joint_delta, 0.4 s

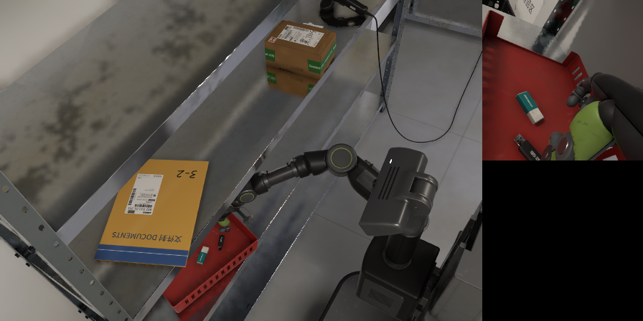R joints 110 18 62 73 -63 -32 7, 602 98 83, 2 16 -99, 76 64 12, 28, tips 18 21 97, 19 80 97, 7 50 71, -12 46 64, -26 44 58. Torso joints 357. Camera 9 572 1363, 41 -47 -78, -83 -55 -11

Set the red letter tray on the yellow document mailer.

R382609661466625387115501t500500500i500500501m500500500r499500500l500500500
